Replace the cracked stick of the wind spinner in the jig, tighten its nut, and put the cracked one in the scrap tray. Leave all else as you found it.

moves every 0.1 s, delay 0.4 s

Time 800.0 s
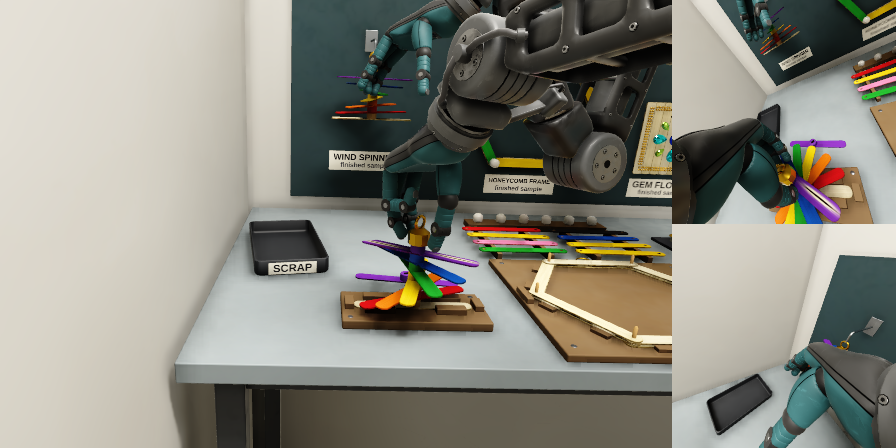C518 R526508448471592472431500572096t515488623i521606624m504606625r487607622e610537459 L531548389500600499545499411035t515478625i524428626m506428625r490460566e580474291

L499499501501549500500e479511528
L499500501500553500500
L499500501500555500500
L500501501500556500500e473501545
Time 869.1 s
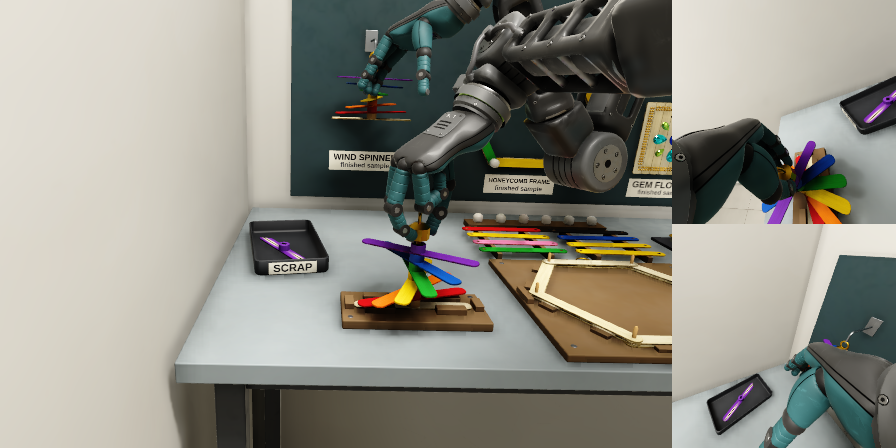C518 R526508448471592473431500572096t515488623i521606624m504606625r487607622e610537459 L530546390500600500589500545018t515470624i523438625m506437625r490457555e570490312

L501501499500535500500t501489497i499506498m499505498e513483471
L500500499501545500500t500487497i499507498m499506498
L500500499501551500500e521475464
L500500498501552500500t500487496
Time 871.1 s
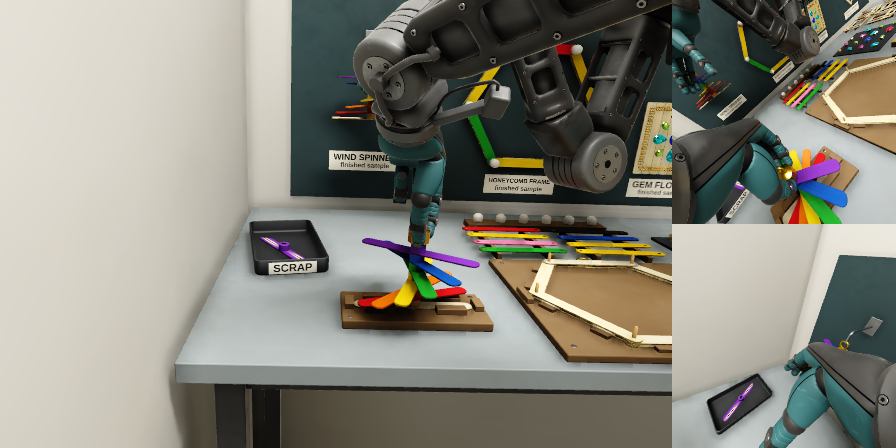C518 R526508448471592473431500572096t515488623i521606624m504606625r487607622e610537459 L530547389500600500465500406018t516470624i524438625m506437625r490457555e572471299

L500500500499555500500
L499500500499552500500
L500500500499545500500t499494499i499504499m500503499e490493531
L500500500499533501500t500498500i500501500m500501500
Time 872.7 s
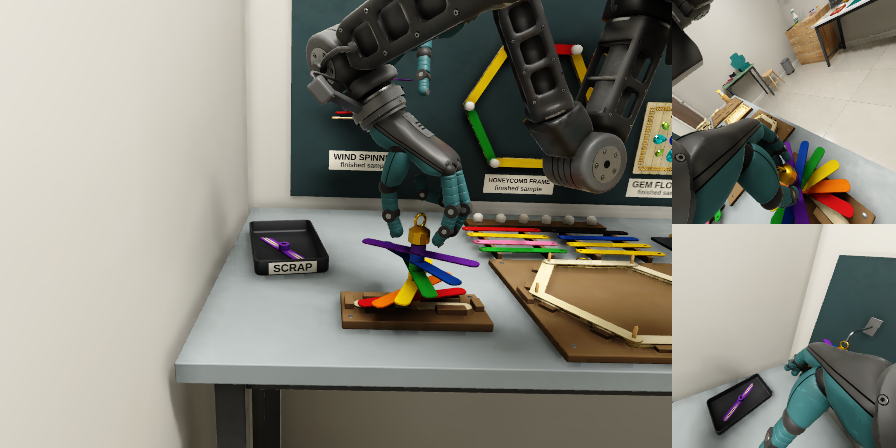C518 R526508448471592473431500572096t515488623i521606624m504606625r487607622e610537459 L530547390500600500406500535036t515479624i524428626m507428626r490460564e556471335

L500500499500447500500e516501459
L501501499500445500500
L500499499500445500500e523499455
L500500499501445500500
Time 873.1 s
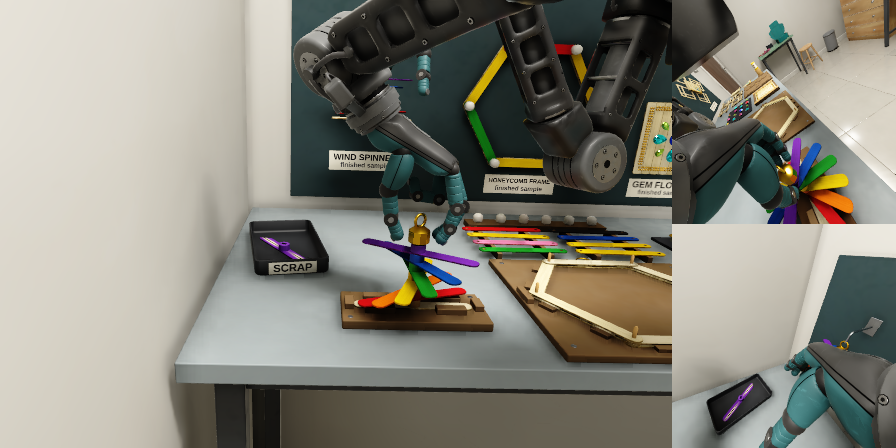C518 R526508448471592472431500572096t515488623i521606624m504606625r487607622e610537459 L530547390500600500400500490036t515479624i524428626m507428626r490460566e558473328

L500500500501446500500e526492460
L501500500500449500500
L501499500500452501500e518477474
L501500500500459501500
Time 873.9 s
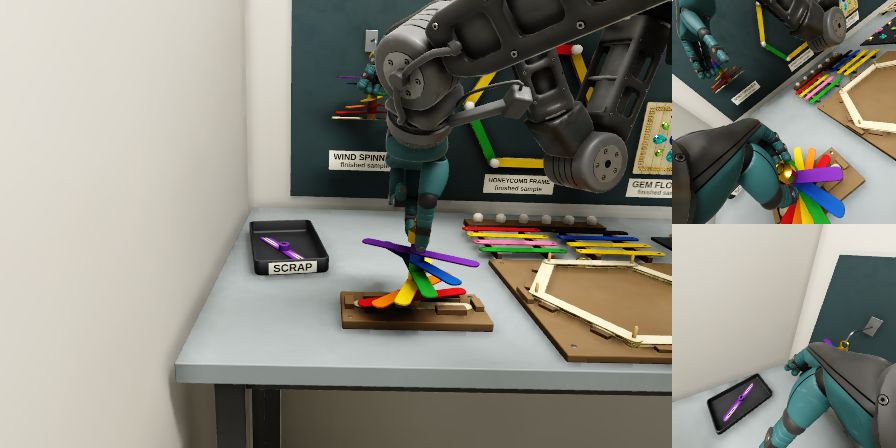C518 R526508448471592472431500572096t515488623i521606624m504606625r487607622e610537459 L530547389500600499500499400036t515479624i524428626m507428626r490460566e573468297

L501501501500469499500e514534490
L500500500500467500500e515539492
L499500500500463501500e512542499
L498500500499456501500
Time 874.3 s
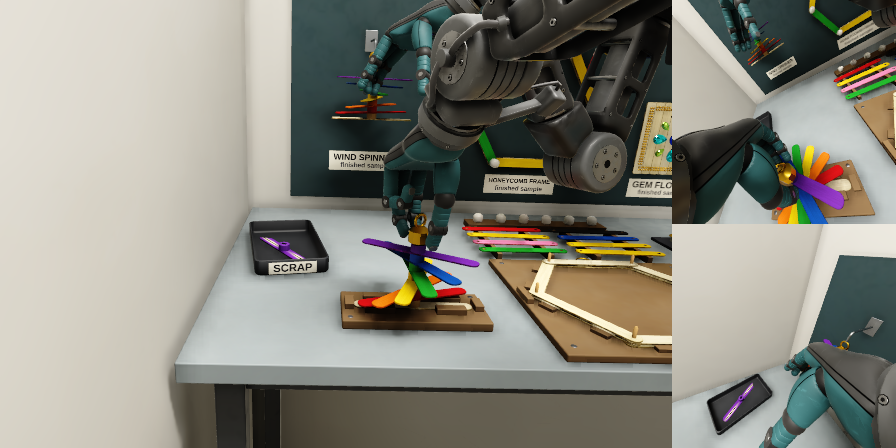C518 R526508447471592472431500572096t515488623i521606624m504606625r487607622e610537459 L531547389500600499541499409036t515479624i524428626m507428626r490460566e576461294

L499500501499450501500
L499499502500446501500
L499499501500447501500
L500500501499451501500e478519536
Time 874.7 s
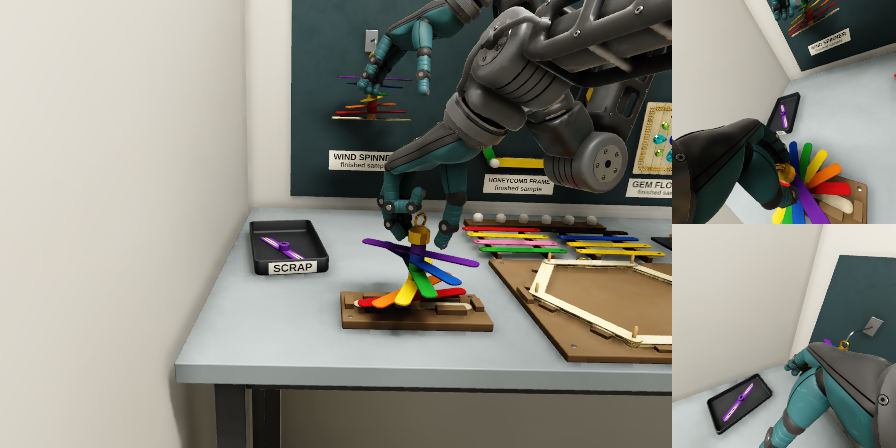C518 R526508448471592472431500572096t515488623i521606624m504606625r487607622e610537459 L531548389501600500579499439036t515479624i524428626m507428626r490460566e581476291

L500500501499459500500t500495500i500506500m500506500
L500500501499470500500e485508527
L500501500499482499500i500506500m500506500
L500500500499492500500t500496500i500505500m500505500
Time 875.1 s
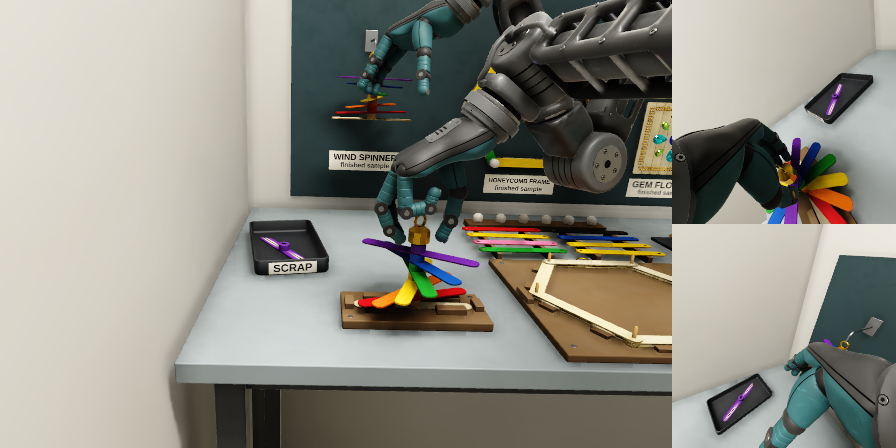C518 R526508448471592473431500572096t515488623i521606624m504606625r487607622e610537459 L531547389500600501600500508036t515479624i524428626m507428626r490460566e577488300

L500500500499499500500t499496500i500504500
L500500500500504500500
L500500500500512500500t500498499i499503499m500503499
L501500500500524500500t501489497i499507498m499507497r500500498
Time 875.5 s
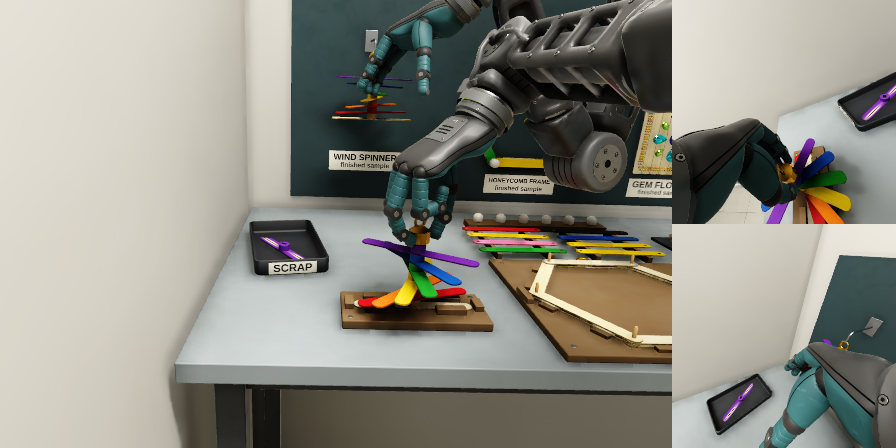C518 R526508448471592473431500572096t515488623i521606624m504606625r487607622e610537459 L531547389500600500590500544025t516474624i524434626m507434626r490460566e572493311

L501501500500537500500t502481494i498510497m499510496r500500497e513482470
L500501499500547499500t501482495m500507497
L500500498500553499500t500484495i499510497m500507497r500500497
L500500499501554500500t500485496r500500497e519473469
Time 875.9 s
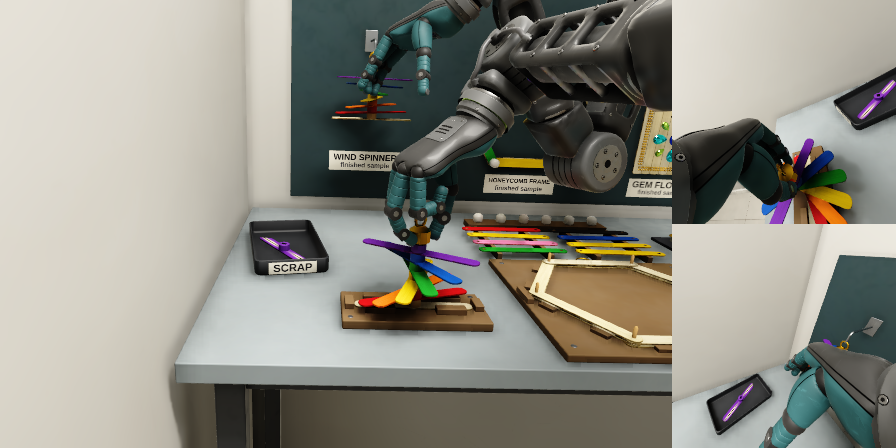C518 R526508448471592473431500572096t515488623i521606624m504606625r487607622e610537459 L531547390500600500594500535020t515472624i524436626m506437626r490460566e572492310

L501500500501552500500t499487497i499508498m500506498
L501500500501545500500t499488497m500505498r500500497e504472488
L500501499501539499500t499490497i498506498
L500501499501536499500t499493498i499505499m500504499r500499497
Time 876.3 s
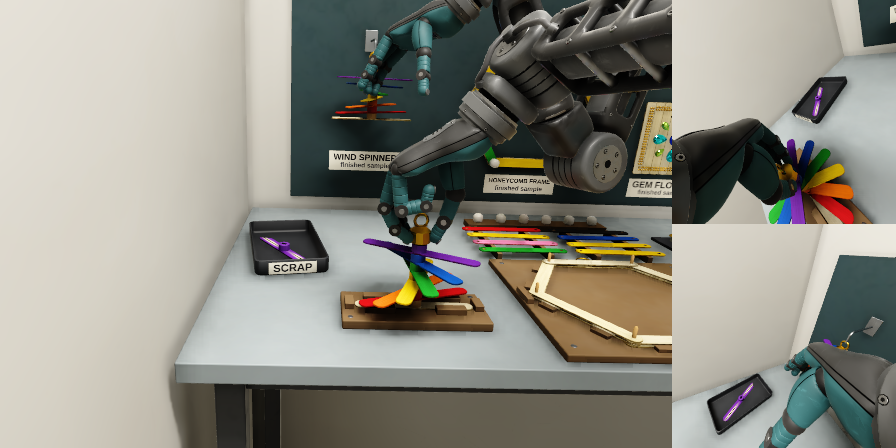C518 R526508448471592472431500572096t515488623i521606624m504606625r487607622e610537459 L531547389500600499595499469017t516470624i524437625m506439625r490460562e578484297

L500501499501534499500t500494499i499504499m500503499
L500500500500533500500t500494499r500499499
L500500500500533500500t500495499r500498500
L500500500500535500500t499495499m500502500r500499500e489501511
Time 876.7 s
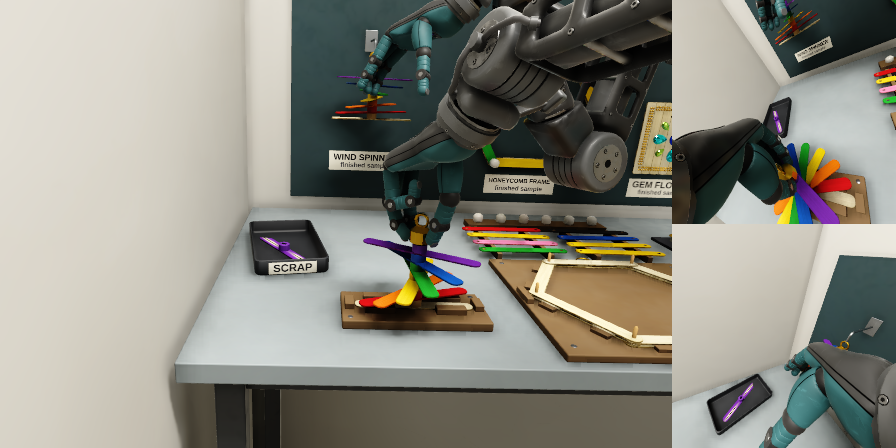C518 R526508448471592472431500572096t515488623i521606624m504606625r487607622e610537459 L531547389500600499560499420018t515471624i524437625m506438625r490460559e580473291

L500500500501539500500t499496499i500503499r500500501
L500500501501543500500m500501500r500501502
L500501501500548500500t498497499e479513528
L500500501500553500500r500500502
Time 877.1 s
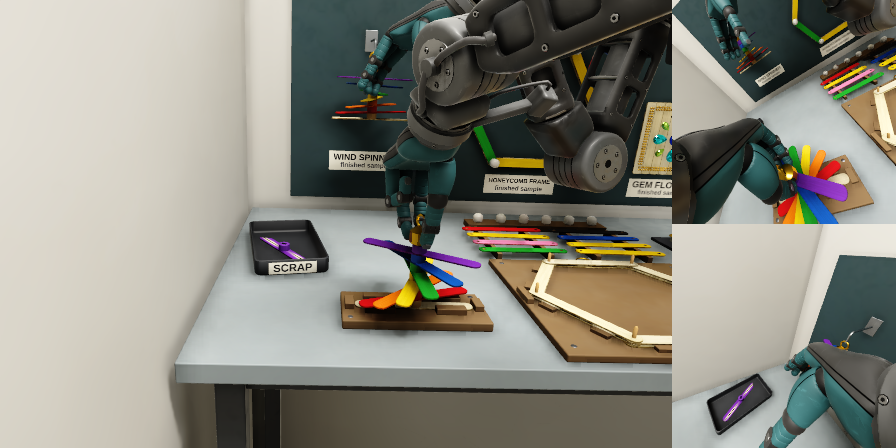C518 R526508448471592473431500572096t515488623i521606624m504606625r487607622e610537459 L530547389500600499518499402019t516472624i524437626m506439625r490458557e577469293

L499500501500557500500r500500502e472505543
L499500501500557500500t499494498
L499500501500557500500t499493498i499503499m500502499e476498547
L500500500500557500500i499504499r500500499
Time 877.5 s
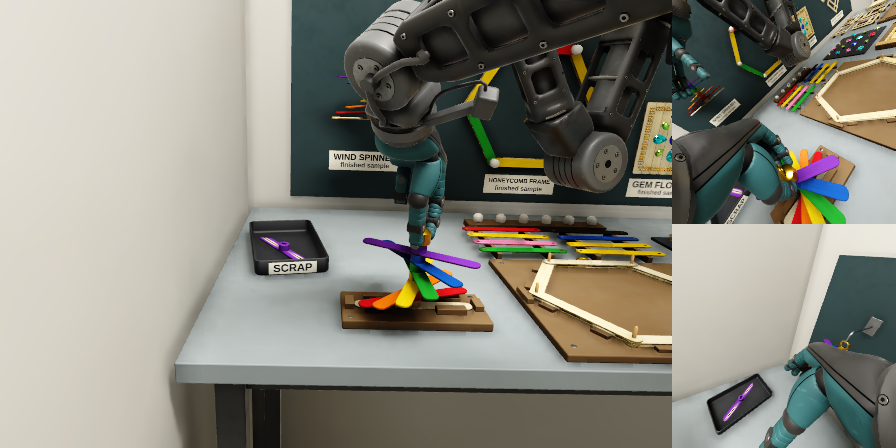C518 R526508448471592473431500572096t515488623i521606624m504606625r487607622e610537459 L530547389500600500456500410019t515472624i524437625m506439626r490458559e571473301

L499500500499554501500t500492498i499505498m500503498r500499497
L499500500499549501500r500500498e487493536
L499500500499538501500t500497500i500502500m500501500r500500501
L499500500500526500500t500501500i500499500m500499500
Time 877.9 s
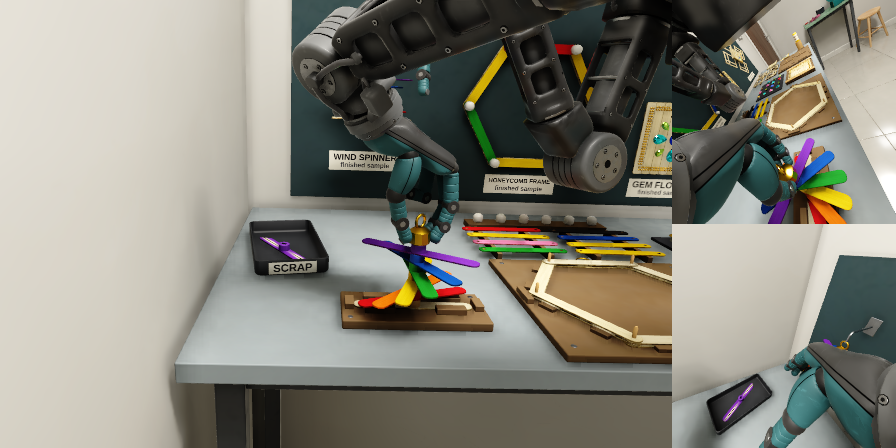C518 R526508448471592473431500572096t515488623i521606624m504606625r487607622e610537459 L530547390501600501405501468019t515471624i524437625m506438626r490458561e561475319

L500500499500513500500t500503500i500497500m500497500
Lt500505500i500495500m500495500
L500500500499501501500t500508500i500491500m500489500r500501502
Lt500504500i500494500r500501504
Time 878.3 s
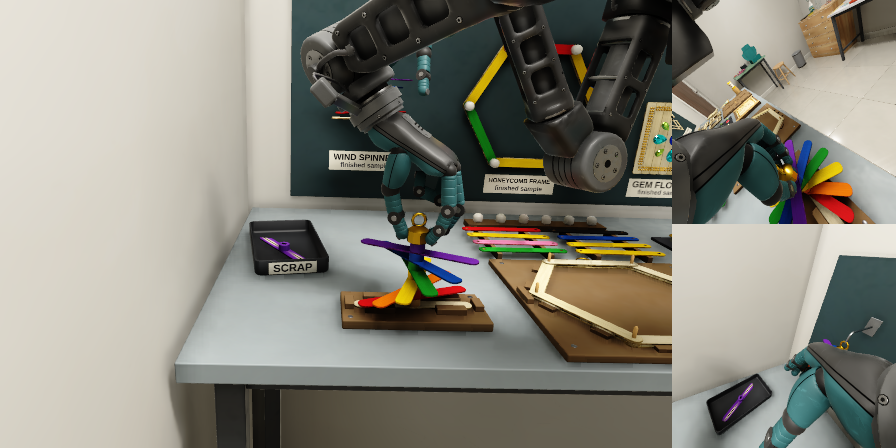C518 R526508448471592473431500572096t515488623i521606624m504606625r487607622e610537459 L530547390500600500404500529019t515472624i524437626m506438626r490458559e557473333

Lm500495500r500501504
L500500500500499500500r500501503
L499500500500494500500r500501502
L499500500500486500500m500501500
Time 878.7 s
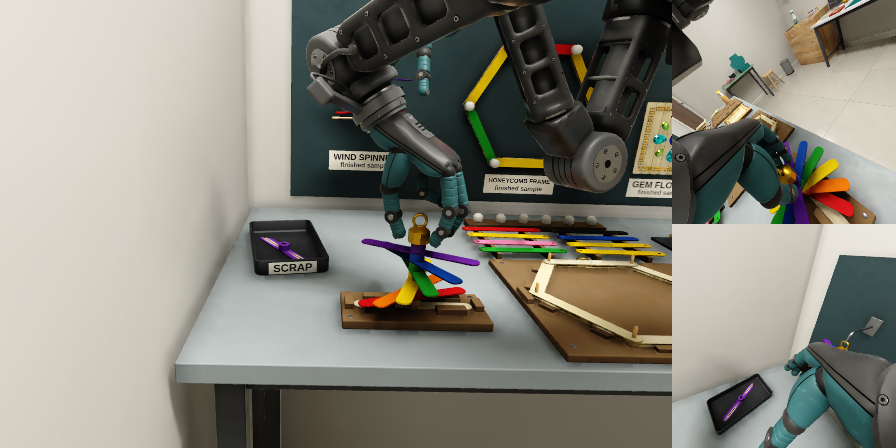C518 R526508448471592473431500572096t515488623i521606624m504606625r487607622e610537459 L530547390500600500407500537033t515478624i524430625m506430625r490459561e556473334

L500500500500474500500r500500501e504503486
L501501499500463500500
L500501498500454500500e512504466
L500500499500449500500
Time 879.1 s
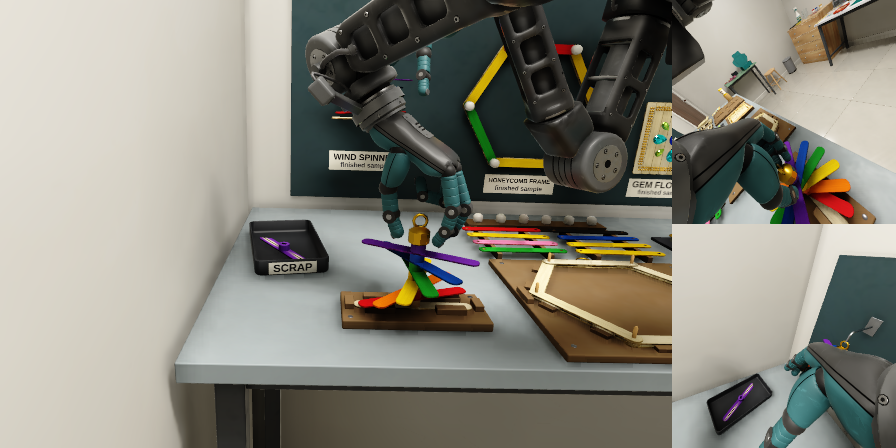C518 R526508448471592473431500572096t515488623i521606624m504606625r487607622e610537459 L530547390500600500405500532035t515478624i524428625m506427625r490460565e556473334

L500499499500446500500e519501456
L501500499500445500500
L501500499500445500500e526498455
L501500500501445500500
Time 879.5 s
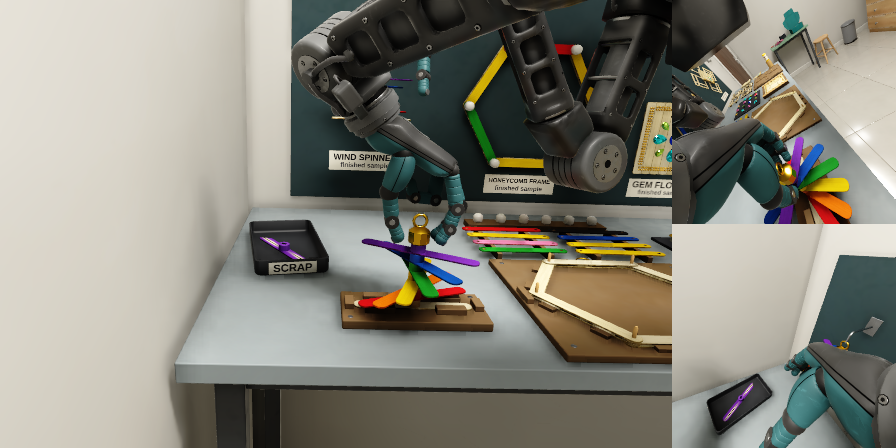C518 R526508448471592472431500572096t515488623i521606624m504606625r487607622e610537459 L530547390500600499402500478035t515478624i524428625m506428625r490460566e559475326

L501500500501447501500e525488463
L501501500500451501500
L500500500500457501500e513478481
L500500500501463500500
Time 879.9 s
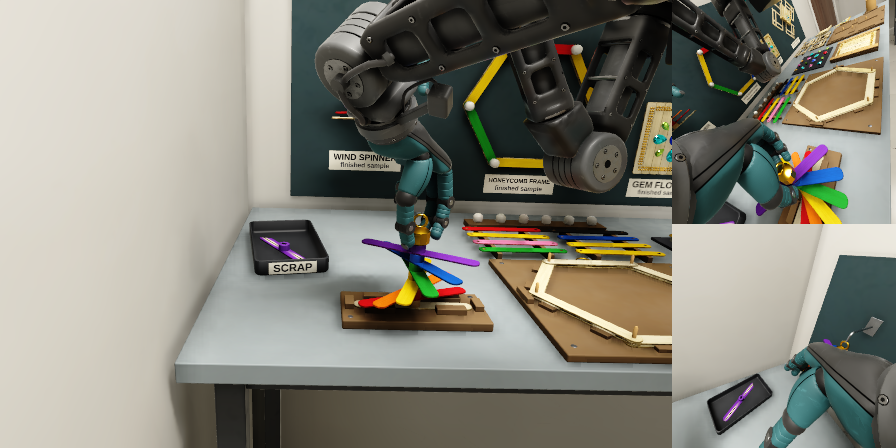C518 R526508448471592472431500572096t515488623i521606624m504606625r487607622e610537459 L530547389500600499446499416035t515478624i524428625m506428625r490460566e567475308

L501500500501468500500
L502500500500470500500e506496494
L501500501500469500500e510513492
L500500501500467500500e514529491
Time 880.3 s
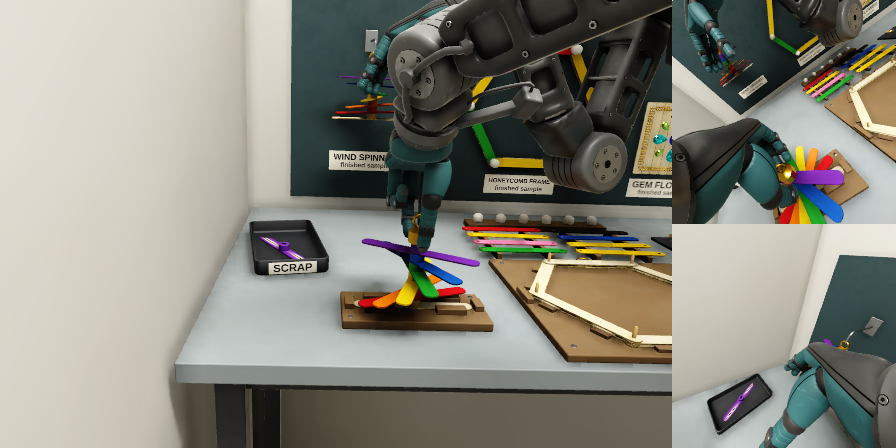C518 R526508448471592472431500572096t515488623i521606624m504606625r487607622e610537459 L530548389499600499509499400035t515478624i524428625m506428625r490460566e575469296

L500500501500465500500e515540494
L500500500500461500500e513544501
L499500500500454500500
L499499500500449501500
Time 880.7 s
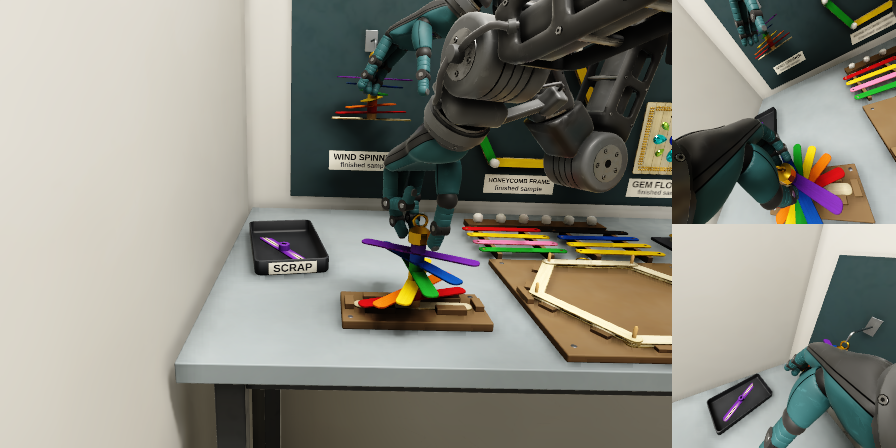C518 R526508448471592472431500572096t515488623i521606624m504606625r487607622e610537459 L531548389500600499550500413035t515478624i524428625m506428625r490460566e578467292

L498499501499446501500
L499500501499447501500
L500500502499451501500e478519537
L501501501499460500500t500496500i500505500m500505500
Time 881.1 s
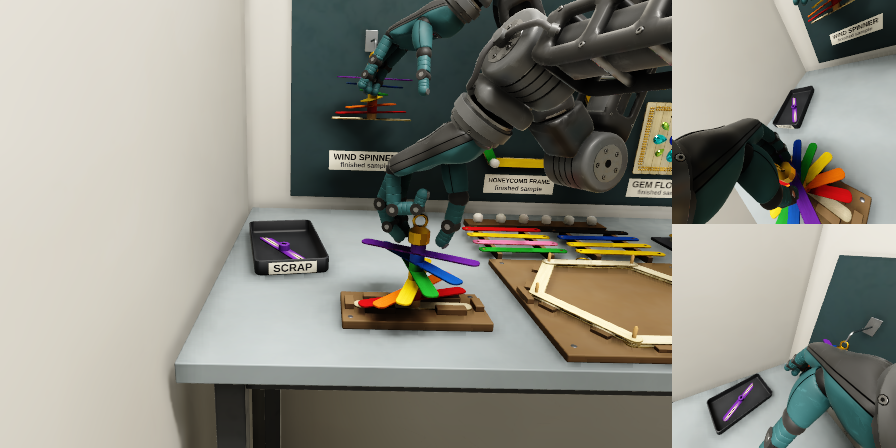C518 R526508448471592473431500572096t515488623i521606624m504606625r487607622e610537459 L531548389501600500590499456035t515478624i524428625m506428625r490460566e582483292

L499500501499472500500e485507525
L500501500499483500500i500505500m500505500
L500500500t500497500i500505500m500505500
L500500500500500500500t500497500i500505500m500505500
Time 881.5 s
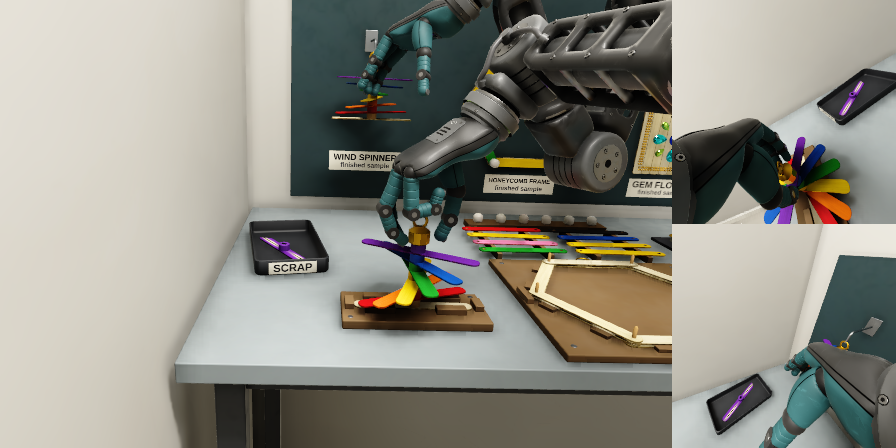C518 R526508448471592473431500572096t515488623i521606624m504606625r487607622e610537459 L531547390500600500597500525035t515478624i524428625m506428625r490460566e577494304

L500500500500505500500t500497500
L500500500500513499500t500497500
L501500500500525499500i499503499m500502499
L500500499500537500500t501487497i498507498m500506497r500500498e513481470
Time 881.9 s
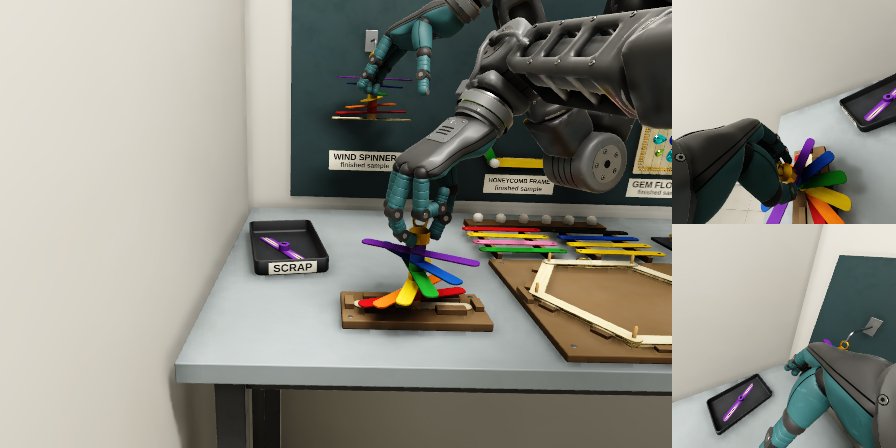C518 R526508448471592473431500572096t515488623i521606624m504606625r487607622e610537459 L531547390499600500589501545024t515474624i524435625m506435626r490460566e573496311

L500501499500548500500t501479493i498511496m500510495r500500497
L500500499500553500500t501481494m500508497
L500500499501554500500t500483494i499510497m500508497r500500497e517472470
L501500500501551500500t500485496m500507498r500500497
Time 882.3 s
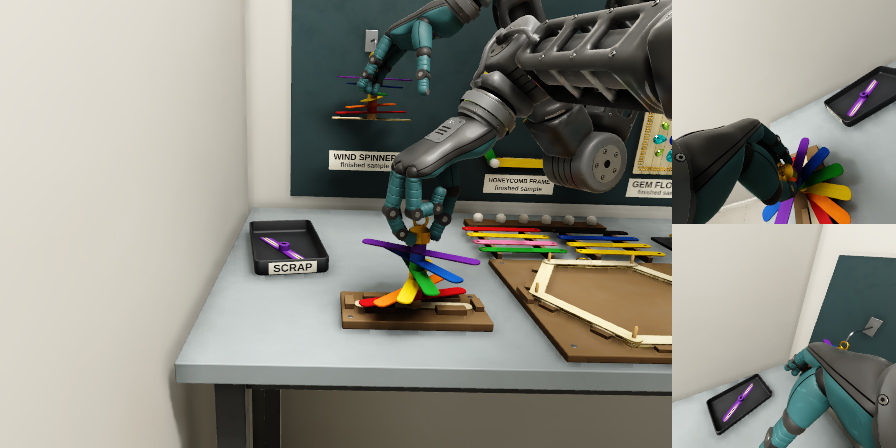C518 R526508448471592473431500572096t515488623i521606624m504606625r487607622e610537459 L531547390500600500598500521020t516472624i524437625m506438625r490460566e574494307

L500500499501545499500t500487496i498509498e502469487
L500500500501540499500t500488497i498508498m500507498r500500497
L500500499501537499500t500489497i499507498m500506498
L500500499500535500500t500491497i499506498m500505498r500499497
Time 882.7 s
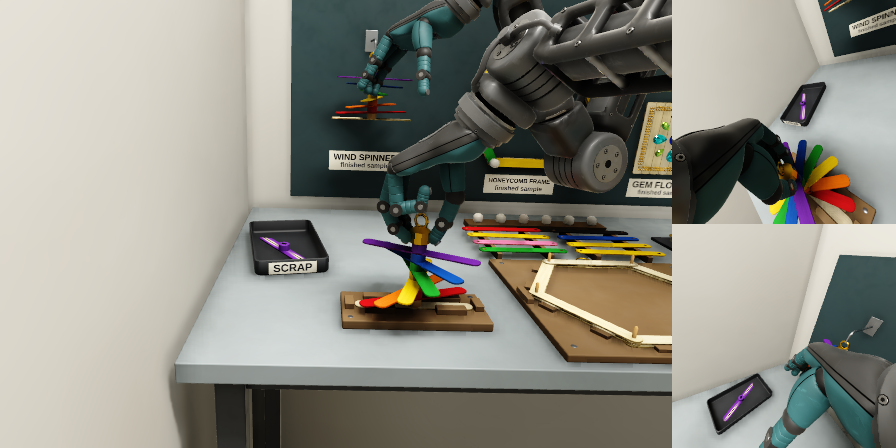C518 R526508448471592472431500572096t515488623i521606624m504606625r487607622e610537459 L531548389500600499587500451017t516470624i524437625m506438625r490460562e581484294

L500500500500534500500t500492498i499505499m500504499
L500500500500534500500t500494498i499504499m500503499r500499498
L500500501500536500500t500493498r500499499e488502512
L500500500501540500500r500498499
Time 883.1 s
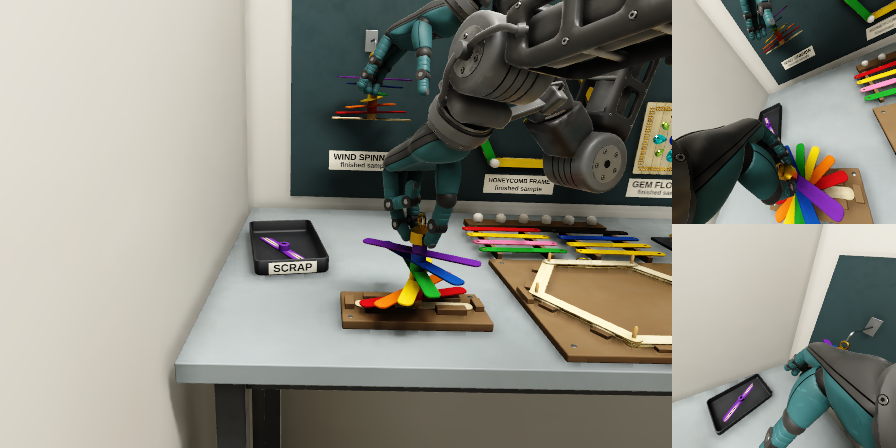C518 R526508448471592473431500572096t515488623i521606624m504606625r487607622e610537459 L531547389500600499548499412018t515471624i524438625m506439625r490460559e580473291

L500500501501543499500
L500500501500548499500t499491498i499505499e478511530
L500500501500554500500t499490498
L499500501500557501500m500504499e472502543
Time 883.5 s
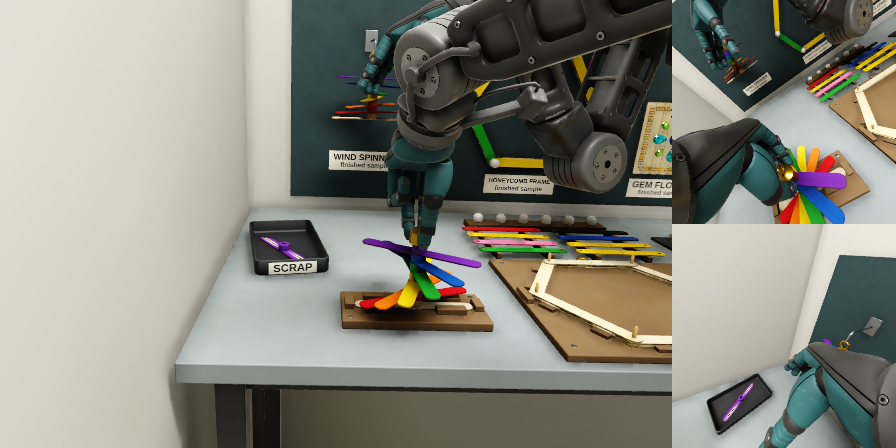C518 R526508448471592473431500572096t515488623i521606624m504606625r487607622e610537459 L530547389499600499501499400019t516472624i524438625m506439625r490458557e577472294

L499500500500557500500
L499500500500557500500t499493498m500503499e476497547
L499500500500556500500t499494499i499504499
L499500500499553501500t499496499i500503499m500502499r500501501e484493540
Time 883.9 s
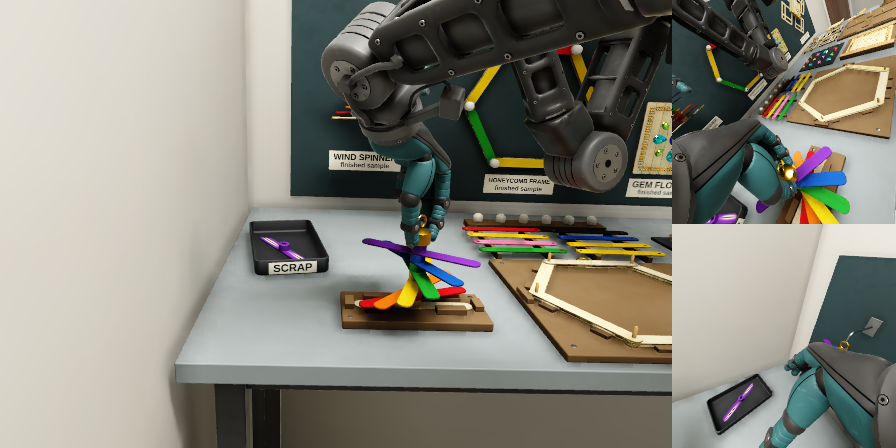C518 R526508448471592473431500572096t515488623i521606624m504606625r487607622e610537459 L530547389500600500436500423018t516471624i524438626m506439625r490457556e569477306

L500500500499547501500t499497499i500502499m500501499
L499500500499535501500t500499500i500501500m500501500r500500501
L499501500499523500500t500501500i500499500m500499500r500499499
L500500499499512500500t500503500i500497500m500497500
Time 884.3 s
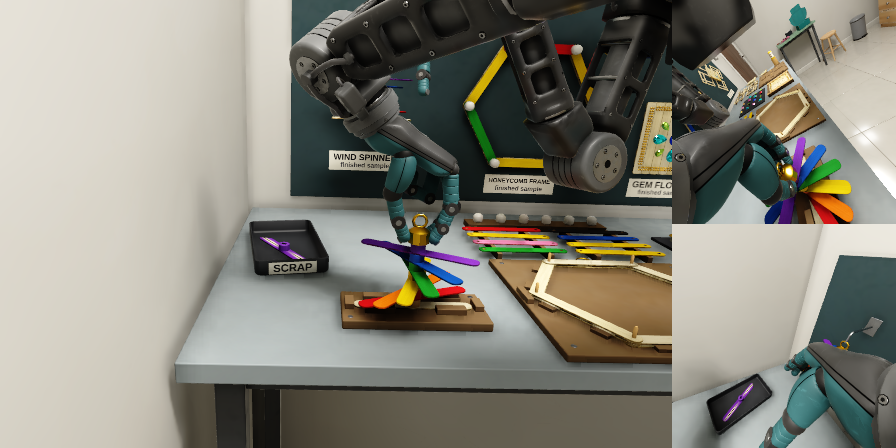C518 R526508448471592473431500572096t515488623i521606624m504606625r487607622e610537459 L530547390501600501400501491019t515471624i524437626m506438625r490457556e560476324

L500500499500504501500t500505500i499495500m500495500
Lt500508500i499490500m500489500r500502504
L499500500t500504500i500493500m500491500r500501505
Lm500495500r500501505
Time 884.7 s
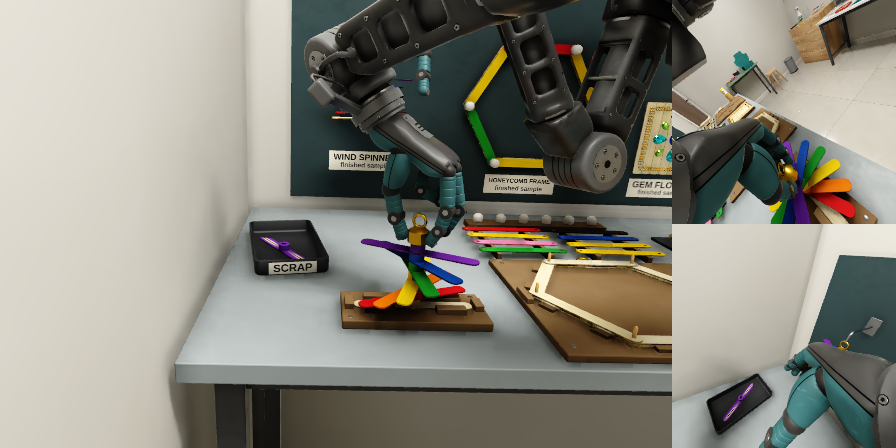C518 R526508448471592473431500572096t515488623i521606624m504606625r487607622e610537459 L530547390501600500406501535021t516473624i524436626m506437626r490457557e557475334

L500500501500499500500i500500499r500501505
L500500500500493500500m500501500r500501505e500498498
L500500500500484500500r500501504
L500500500500472500500
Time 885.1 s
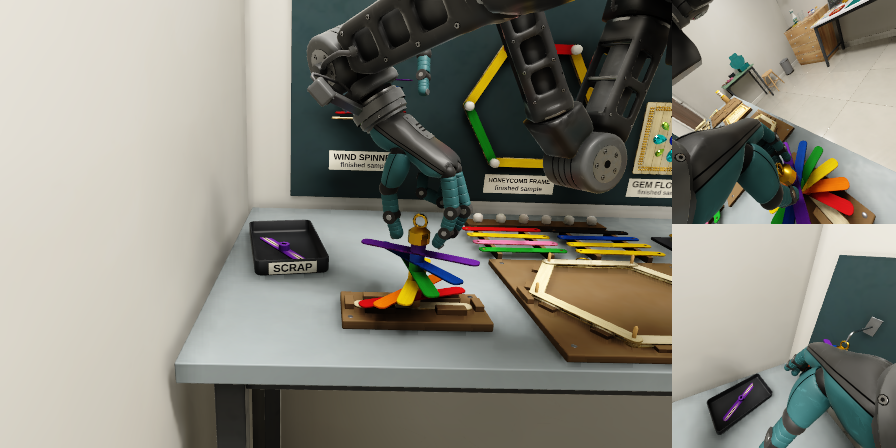C518 R526508448471592473431500572096t515488623i521606624m504606625r487607622e610537459 L530547390500600500407500536037t515479624i524427626m506427625r490458560e557474334

L500501499500461500500
L500501499500452500500e512506467
L501500499500448500500
L500499499500446500500e520501456
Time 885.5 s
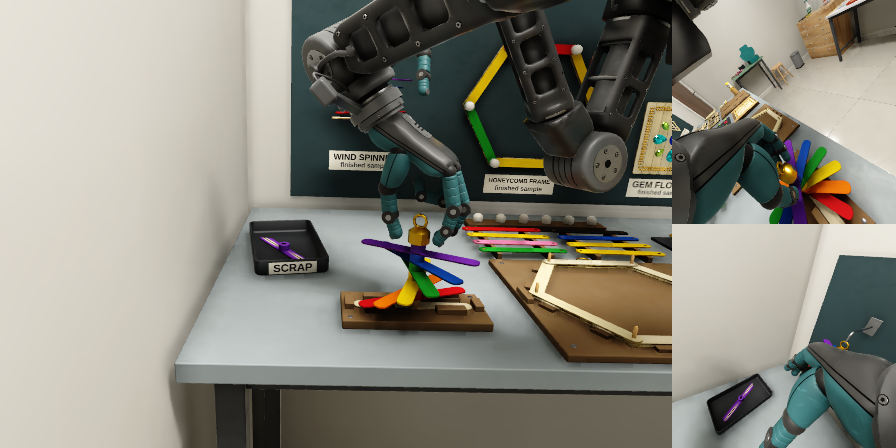C518 R526508448471592473431500572096t515488623i521606624m504606625r487607622e610537459 L530547390500600500403500522036t515479624i524428625m506428625r490459565e557474333

L501500499500445500500
L501500499501444500500e526497455
L501500500501445500500
L501500500501448500500
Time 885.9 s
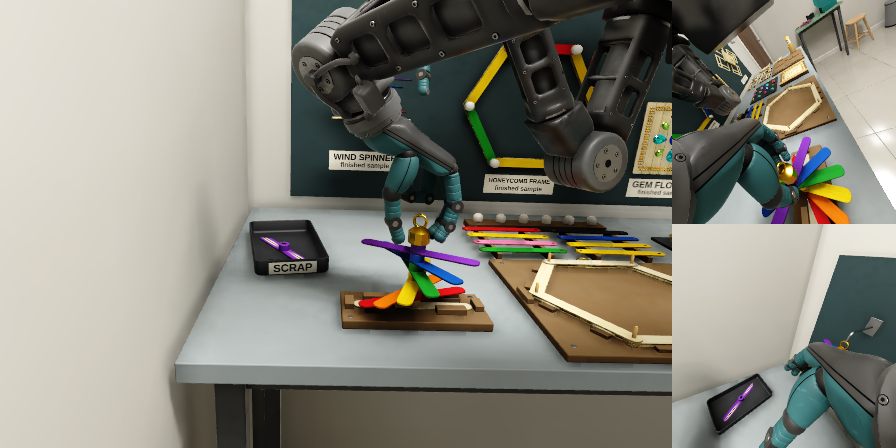C518 R526508448471592472431500572096t515488623i521606624m504606625r487607622e611537459 L530547390500600499410499456036t515479624i524428625m506428625r490460566e561477320

L501500500500452500500e519483473
L501500500500457500500
L500499500500463501500e508477487
L501500500500466500500e507488491
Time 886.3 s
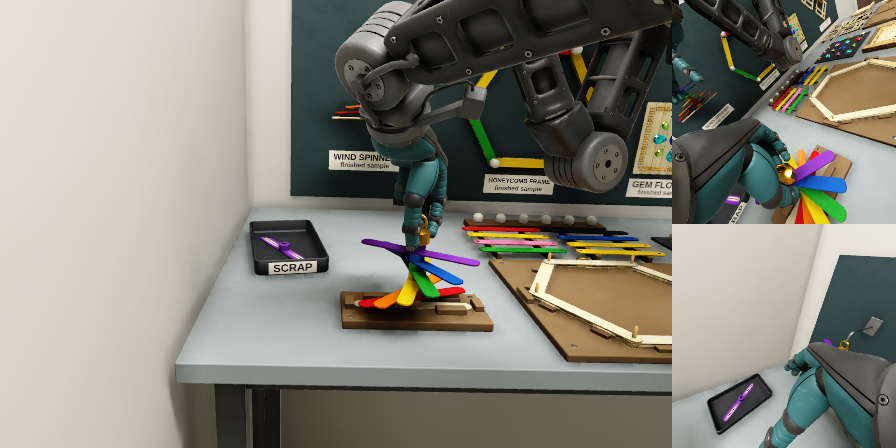C518 R526508447471592472431500572096t515488623i521606624m504606625r487607622e610537459 L530547389500600499466499406036t515479624i524428625m506428625r490460566e571476303

L501500501500467500500e510505491
L501501502501466500500e514526492
L500501501500465500500e516537494
L499500500500463500500e516544499
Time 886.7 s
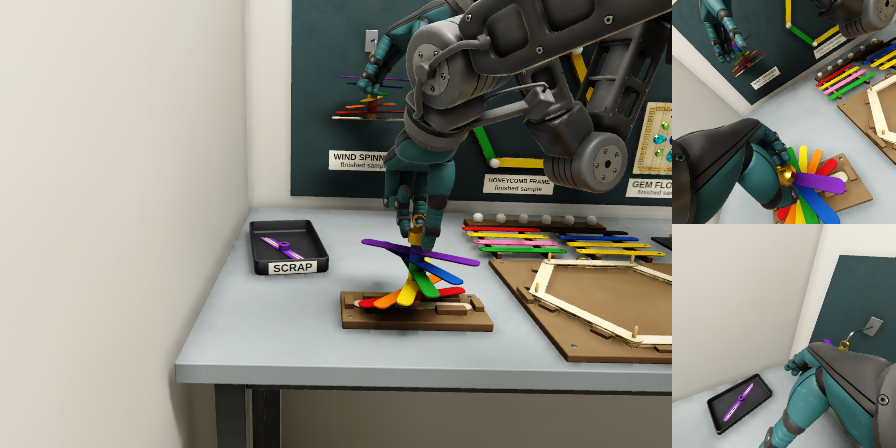C518 R526508448471592472431500572096t515488623i521606624m504606625r487607622e610537459 L530548389499600499524499403036t515479624i524428625m506428625r490460566e576469294

L499499499500456501500
L499500500500450501500
L499499501500446501500
L499500501499446500500
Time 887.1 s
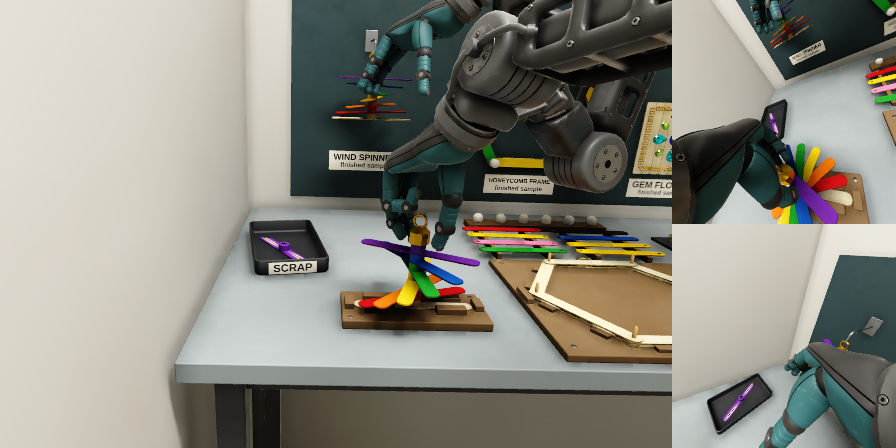C518 R526508448471592472431500572096t515488623i521606624m504606625r487607622e610537459 L531548390501600499566499425036t515479624i524428625m506428625r490460566e581476291

L499500501499450500500e479522537
L500500501499456500500t500495500i500505500m500505500e479515536
L500500501499467500500i500510500
L500500501499478500500m500505500
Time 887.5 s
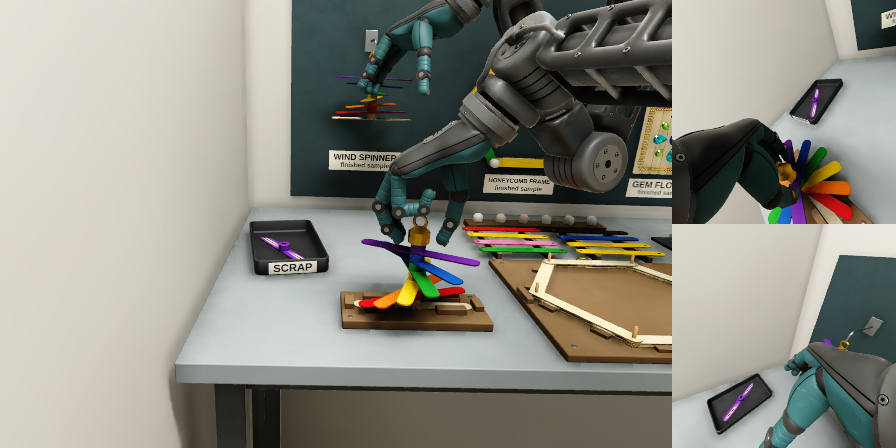C518 R526508448471592473431500572096t515488623i521606624m504606625r487607622e610537459 L531547389500600501599500485036t515479624i524428625m506428625r490460566e582491296

L500500500499489500500t500496500i500504500m500505500
L500500500499497500500t500496500i500499500m500505500
L500501500499503500500t499496500
L500501500499509500500t500496499i500503500m500502499
